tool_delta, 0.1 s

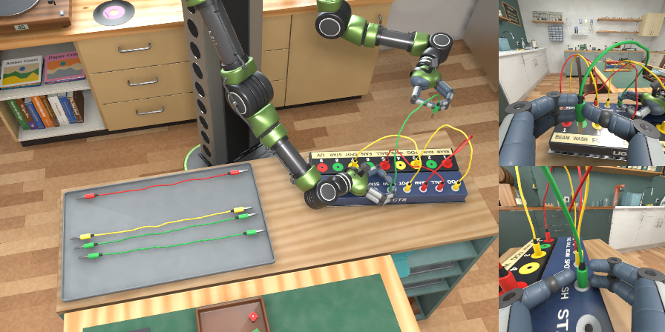R 421 1205 801, 99 15 -8, -7 -8 -99, 18, tips 0 -18 129, 12 17 130, -12 17 130. L 546 1074 987, 11 12 -99, -99 8 -10, 4, tips 0 8 125, 12 -12 130, -12 -13 130. Base. Camera 1269, 0 81 59, 100 0 0

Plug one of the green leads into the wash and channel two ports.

R502499496500501500507t500497501i500503500m500502500 L500500499500500500496t500483488i500516490m500516490 B500500500
